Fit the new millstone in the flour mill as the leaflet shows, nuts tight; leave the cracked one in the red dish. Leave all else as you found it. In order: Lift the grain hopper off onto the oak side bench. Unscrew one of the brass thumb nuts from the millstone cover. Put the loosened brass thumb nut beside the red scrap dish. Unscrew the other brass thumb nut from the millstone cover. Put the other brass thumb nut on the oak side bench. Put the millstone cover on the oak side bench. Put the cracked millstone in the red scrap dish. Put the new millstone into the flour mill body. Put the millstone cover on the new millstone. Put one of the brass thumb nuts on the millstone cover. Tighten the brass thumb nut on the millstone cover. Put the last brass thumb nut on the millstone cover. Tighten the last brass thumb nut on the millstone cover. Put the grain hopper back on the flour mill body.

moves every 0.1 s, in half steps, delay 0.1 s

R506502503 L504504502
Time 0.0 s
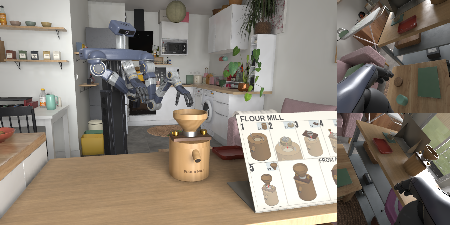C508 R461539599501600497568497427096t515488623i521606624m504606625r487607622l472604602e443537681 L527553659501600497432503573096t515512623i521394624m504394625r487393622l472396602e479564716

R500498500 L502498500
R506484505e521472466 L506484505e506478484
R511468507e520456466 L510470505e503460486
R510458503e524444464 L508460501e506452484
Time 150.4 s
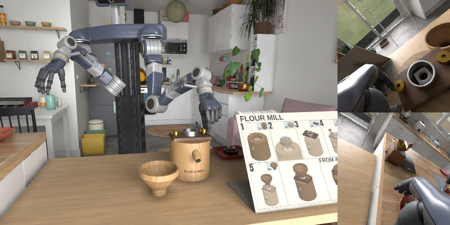C508 R381516500498600495481495402096t515488623i521606624m504606625r487607622l472604602e438515565 L538551480501600500480501598017t513473624i514426626m507457574r490460566l479461559e493540550

L458506482t501501500i502511498
L491506447i502515498
L522504442i501507499
L540506482i500500501
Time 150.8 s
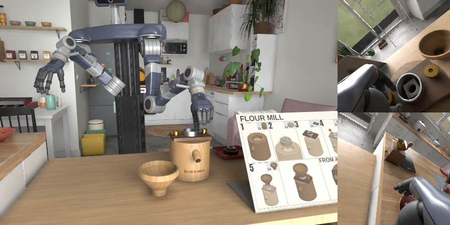C508 R380516501499600495481495402096t515488623i521606624m504606625r487607622l472604602e438515565 L531551472500600500481500598014t514475624i515434625m507457574r490460566l479461559e493539546

L550506507
L558506502
L549506515t490496500i500499500
L523506551t489488499
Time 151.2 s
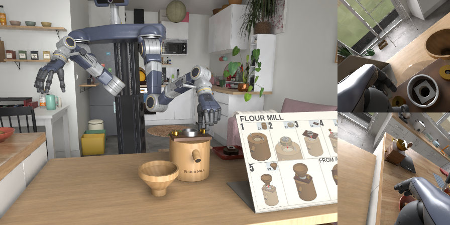C508 R380516501499600495481495402096t515488623i521606624m504606625r487607622l472604602e438515565 L540551473500600501481499598024t520483625i515433626m507457574r490460566l479461559e496538544

L491506553
L470502515t501499500
L461502490t502501500
L448504495i501504499
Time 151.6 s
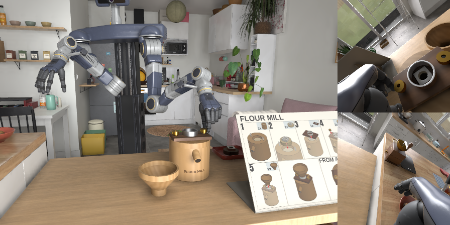C508 R381516500498600495481495402096t515488623i521606624m504606625r487607622l472604602e438515565 L538551480501600500480501598017t514473625i514426626m507457574r490460566l479461559e493540550

L459506484i502511499
L491506447i502515498
L522504442
L540506482i500501500
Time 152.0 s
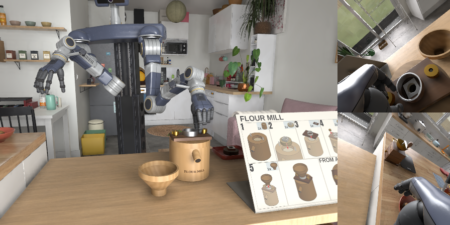C508 R380516500499600495481495402096t515488623i521606624m504606625r487607622l472604602e438515565 L532551471500600500481500598013t514474625i515435625m507457574r490460566l479461559e494539546

L550506507i500498501
L556506502
L548506503t490496499
L522506518t490489498
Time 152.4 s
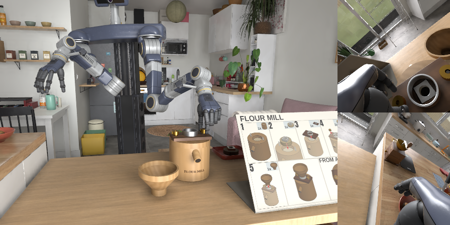C508 R380516501499600495481495402096t515488623i521606624m504606625r487607622l472604602e438515565 L540551473500600501481499598023t519483626i515433626m507457574r490460566l479461559e497538543

L500506524t496492498
L496504516t501498500
Lt502501501
hold
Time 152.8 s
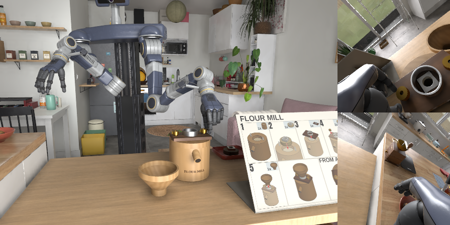C508 R381516500499600495481495402096t515488623i521606624m504606625r487607622l472604602e438515565 L540551476500600500481500598013t513473624i515433626m507457574r490460566l479461559e496539546

Lt501501500
hold
L506504503
L506504521
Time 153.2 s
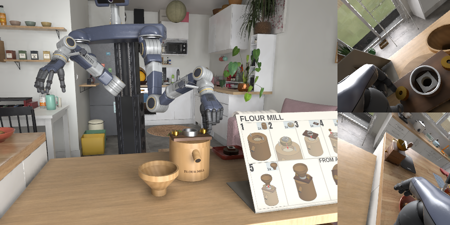C508 R381516500499600495481495402096t515488623i521606624m504606625r487607622l472604602e438515565 L540551476500600500481500598014t515474624i515433626m507457574r490460566l479461559e495539546

L503504534
L489504513
L471506485
L455506485i501503499
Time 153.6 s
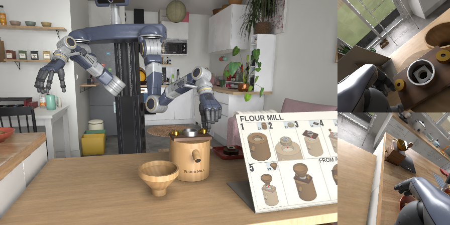C508 R381516500498600495481495402096t515488623i521606624m504606625r487607622l472604602e438515565 L539551481501600500480500598016t515474624i514430626m507457574r490460566l479461559e494540550

L446506493
L471506467i502513498
L508504437502502500500i502513498
L534504459i500502500
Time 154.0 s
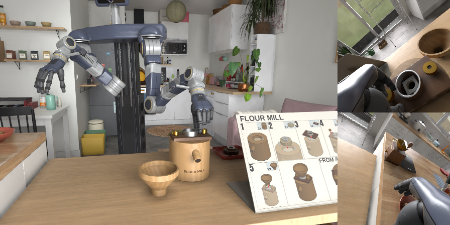C508 R380516500499600495481495402096t515488623i521606624m504606625r487607622l472604602e438515565 L530551474501600500481500598014t515474624i515433625m507457574r490460566l479461559e493540547

L546506501i500499500
L554506507i499497501
L556506502t492498500
L535506530t489492499
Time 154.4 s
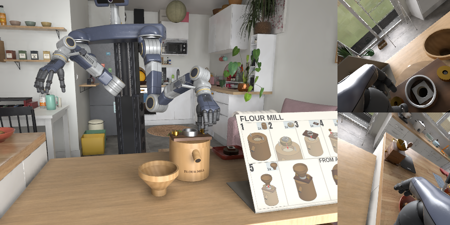C508 R380516501499600495481495402096t515488623i521606624m504606625r487607622l472604602e438515565 L538551473500600501482499598023t522483625i515433625m507457574r490460566l479461559e497538543

L504506561t493489499
L480504538t499497500
L466502497t502500500
L455504487
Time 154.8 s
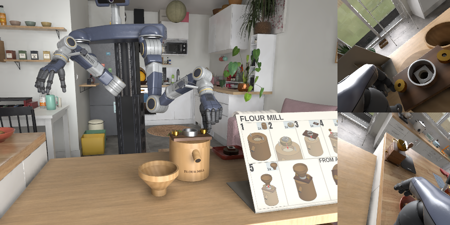C508 R381516500498600495481495402096t515488623i521606624m504606625r487607622l472604602e438515565 L539551480501600500480500598015t512473625i514430626m507457574r490460566l479461559e494540550

L446506493t502501500i502506499
L473506467i503513498
L508504437i502513498
L532504457i500502500
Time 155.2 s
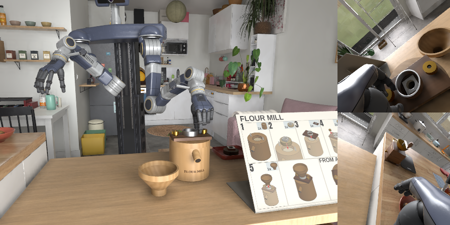C508 R380516500499600495481495402096t515488623i521606624m504606625r487607622l472604602e438515565 L531551474501600500481500598014t515474625i516433625m507457574r490460566l479461559e493540547

L544506500
L554506507i499497501
L556506504t492499499
L537506532t489493499
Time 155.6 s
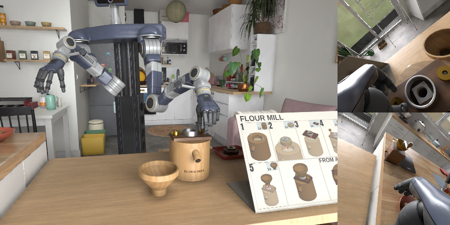C508 R380516501499600495481495402096t515488623i521606624m504606625r487607622l472604602e438515565 L538551472500600501482499598023t523483626i515433626m507457574r490460566l479461559e497538544

L506506559t491489498
L480506538t498496499
L464502496t501500500
L455504489t503501500
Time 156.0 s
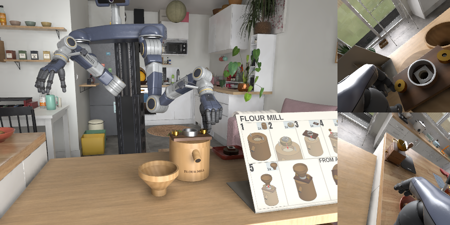C508 R381516500498600495481495402096t515488623i521606624m504606625r487607622l472604602e438515565 L539551481501600500480500598015t512473624i514429626m507457574r490460566l479461559e494540550

L447506491i501506499
L473506467i503514498
L508504437i502513497
L532504457i500503499
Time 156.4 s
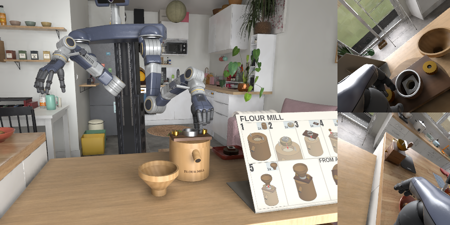C508 R380516500499600495481495402096t515488623i521606624m504606625r487607622l472604602e438515565 L531551474501600500481500598014t515474624i515433625m507457574r490460566l479461559e493540548

L544506500i499498501
L553506509t498500500
L556506504t492499500
L537506530t489493500
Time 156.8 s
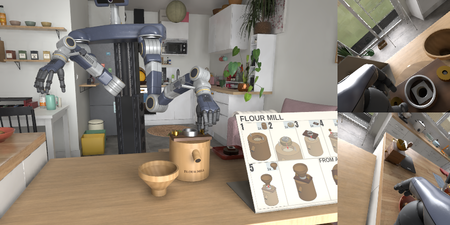C508 R380516501499600495481495402096t515488623i521606624m504606625r487607622l472604602e438515565 L538551473500600501482499598023t523483625i515432626m507457574r490460566l479461559e497538544

L506506559t491489499
L480506538t498496500
L464502496t501500500
L455504489t503501500
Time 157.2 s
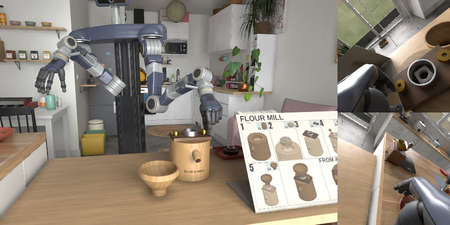C508 R381516500498600495481495402096t515488623i521606624m504606625r487607622l472604602e438515565 L539552480501600500480500598015t512473624i514429626m507457574r490460566l479461559e494540550

L448506493t502501500i501507499
L475506467i502514498
L508504437i502513498
L532504459i501502500
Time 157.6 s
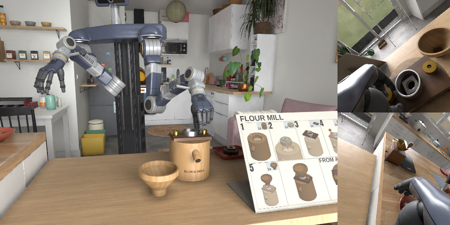C508 R380516500499600495481495402096t515488623i521606624m504606625r487607622l472604602e438515565 L531552474501600500481500598014t515474624i515433625m507457574r490460566l479461559e493540548

L544506504i500498500
L545506529
L543506530t492499499
L530506517t492497499
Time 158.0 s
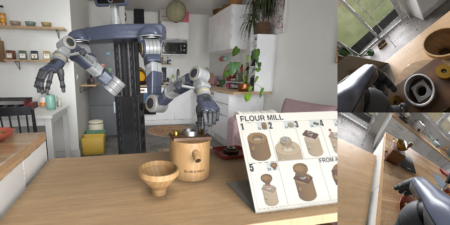C508 R381516500499600495481495402096t515488623i521606624m504606625r487607622l472604602e438515565 L539552476500600500482500598015t516475625i515433625m507457574r490460566l479461559e496539547

Lt498499500
Lt501500500
hold
hold
